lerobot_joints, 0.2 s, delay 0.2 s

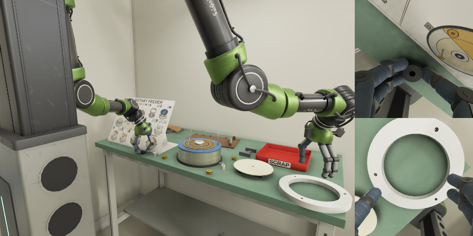R joints 38 20 68 40 -84 94, 529 -479 103, 0 0 -100, -71 -71 0, 93, tips 0 -56 145, 12 54 147, -12 55 146. L joints 15 -1 81 38 -70 101, 464 264 19, -3 3 -100, 59 -81 -4, 18, tips 0 18 145, 12 -16 146, -12 -18 147. Torso joints 826. Base. Camera -277 -501 409, 79 58 -20, 59 -81 -1
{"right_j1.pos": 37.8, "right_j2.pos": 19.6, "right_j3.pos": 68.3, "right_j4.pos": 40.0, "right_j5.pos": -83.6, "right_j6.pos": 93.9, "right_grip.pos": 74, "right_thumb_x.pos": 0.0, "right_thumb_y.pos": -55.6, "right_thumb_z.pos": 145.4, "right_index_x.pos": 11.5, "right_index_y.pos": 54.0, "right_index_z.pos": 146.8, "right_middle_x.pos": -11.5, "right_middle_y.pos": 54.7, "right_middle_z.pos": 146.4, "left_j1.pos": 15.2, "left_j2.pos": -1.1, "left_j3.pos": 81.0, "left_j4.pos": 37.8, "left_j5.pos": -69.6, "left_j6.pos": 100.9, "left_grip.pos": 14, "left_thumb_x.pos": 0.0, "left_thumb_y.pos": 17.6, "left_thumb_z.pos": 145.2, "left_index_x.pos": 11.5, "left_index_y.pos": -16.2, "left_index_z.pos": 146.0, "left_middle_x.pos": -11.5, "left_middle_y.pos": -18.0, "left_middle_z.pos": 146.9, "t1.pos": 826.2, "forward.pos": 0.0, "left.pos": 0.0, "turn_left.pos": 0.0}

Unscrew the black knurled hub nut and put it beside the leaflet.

{"right_j1.pos": 37.8, "right_j2.pos": 19.6, "right_j3.pos": 68.3, "right_j4.pos": 40.0, "right_j5.pos": -83.5, "right_j6.pos": 93.9, "right_grip.pos": 74, "right_thumb_x.pos": 0.0, "right_thumb_y.pos": -55.5, "right_thumb_z.pos": 145.5, "right_index_x.pos": 11.5, "right_index_y.pos": 54.4, "right_index_z.pos": 146.7, "right_middle_x.pos": -11.5, "right_middle_y.pos": 55.2, "right_middle_z.pos": 146.9, "left_j1.pos": 15.0, "left_j2.pos": -1.0, "left_j3.pos": 80.5, "left_j4.pos": 37.9, "left_j5.pos": -69.2, "left_j6.pos": 100.9, "left_grip.pos": 2, "left_thumb_x.pos": 0.0, "left_thumb_y.pos": 10.2, "left_thumb_z.pos": 142.8, "left_index_x.pos": 11.5, "left_index_y.pos": -12.2, "left_index_z.pos": 145.0, "left_middle_x.pos": -11.5, "left_middle_y.pos": -8.5, "left_middle_z.pos": 143.3, "t1.pos": 826.1, "forward.pos": 0.0, "left.pos": 0.1, "turn_left.pos": 0.0}
